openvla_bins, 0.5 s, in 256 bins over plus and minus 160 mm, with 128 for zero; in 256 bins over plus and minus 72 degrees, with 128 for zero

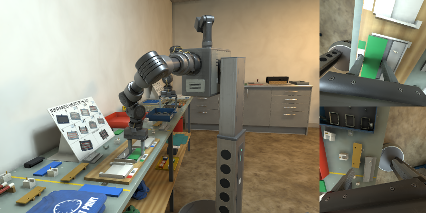R 64 -2 1700, 3 98 19, 99 -5 12, 110. L -116 225 1096, 0 98 20, -97 -5 23, 50. Base. Camera 461, -2 -98 -18

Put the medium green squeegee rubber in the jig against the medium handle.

128 128 128 128 128 128 255 117 125 130 131 125 139 116 128 128 128
